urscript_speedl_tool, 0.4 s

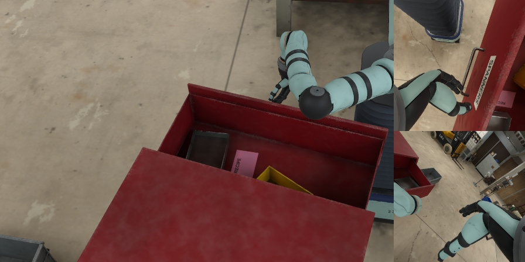R 232 985 1346, 0 100 0, -97 0 22, 81, tips 13 -10 103, 18 89 104, 3 90 105. L 95 1322 1141, -65 50 -58, -37 -87 -33, 31, tips 13 -17 104, 17 -61 105, 3 -61 105. Camera 1471, -10 78 61, 99 12 0

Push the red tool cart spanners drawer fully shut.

speedl(in_tool([-0.001, 0.000, 0.000, 0.00, 0.00, 0.00]), a=5) # right
rq_move(0) # right
set_thumb([0.000, 0.000, 0.000]) # right
set_index([0.000, 0.000, 0.000]) # right
set_middle([0.000, 0.000, 0.000]) # right
speedl(in_tool([0.037, 0.039, 0.067, 0.00, 0.00, 0.00]), a=5) # left
rq_move(158) # left
set_thumb([0.000, 0.000, 0.000]) # left
set_index([0.000, 0.000, 0.000]) # left
set_middle([0.000, 0.000, 0.000]) # left
